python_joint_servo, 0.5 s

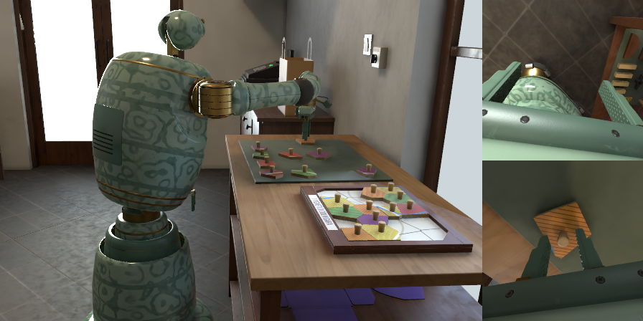R joints 108 19 -91 56 126 -109 136, 677 -162 842, 0 0 -100, -89 -45 0, 36. L joints 0 -1 3 105 35 -107 71, 348 255 491, -1 0 -100, 65 -76 0, 110. Torso joints 170. Base. Camera -758 -1239 1243, 68 68 -28, 71 -70 2
right.servo_j([1.887, 0.324, -1.590, 0.980, 2.205, -1.910, 2.373])
right.gripper.move(0.036)
left.servo_j([0.006, -0.016, 0.058, 1.831, 0.602, -1.874, 1.239])
left.gripper.move(0.110)
torso.move(0.170)
base.move(0.000, 0.000, 0.000)

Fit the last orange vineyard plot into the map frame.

right.servo_j([1.879, 0.332, -1.589, 0.995, 2.187, -1.892, 2.371])
right.gripper.move(0.000)
